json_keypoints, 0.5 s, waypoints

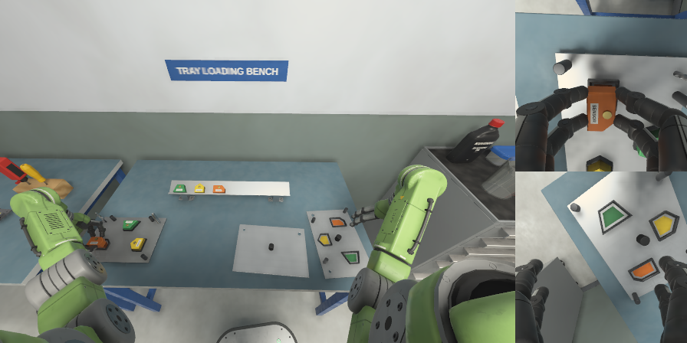R 376 -459 139, 0 0 -100, 57 82 0, 126, tips 18 -74 147, 18 74 147, -18 74 147, -18 -74 147. L 493 583 52, 0 -1 -100, 99 -12 0, 29, tips 18 23 146, 18 -22 146, -18 -22 146, -18 23 146. Base. Camera 114 -8 746, 70 -8 -71, -12 -99 0
{"right": {"points": [376.0, -459.2, 258.8, 334.2, -519.1, 138.7, 417.8, -399.3, 138.8], "thumb": [18.4, -73.9, 146.7], "index": [18.4, 73.7, 146.7], "middle": [-18.4, 73.7, 146.7], "ring": [-18.4, -73.7, 146.7]}, "left": {"points": [493.6, 584.8, 171.6, 517.3, 580.4, 51.5, 469.1, 586.4, 51.6], "thumb": [18.4, 22.6, 145.9], "index": [18.4, -22.0, 145.8], "middle": [-18.4, -22.0, 145.6], "ring": [-18.4, 22.5, 145.6]}, "base": [0.0, 0.0, 0.000]}

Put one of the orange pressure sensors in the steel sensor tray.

{"right": {"points": [375.9, -459.5, 258.7, 334.1, -519.2, 138.6, 417.7, -399.4, 138.9], "middle": [-18.4, 73.6, 146.7], "ring": [-18.4, -73.6, 146.7]}, "left": {"points": [494.8, 581.5, 167.1, 511.6, 579.8, 47.1, 477.7, 584.0, 47.1], "thumb": [18.4, 9.4, 141.4], "index": [18.4, -3.8, 139.7], "middle": [-18.4, -3.8, 139.6], "ring": [-18.4, 4.0, 139.5]}, "base": [-0.1, 0.2, 0.000]}
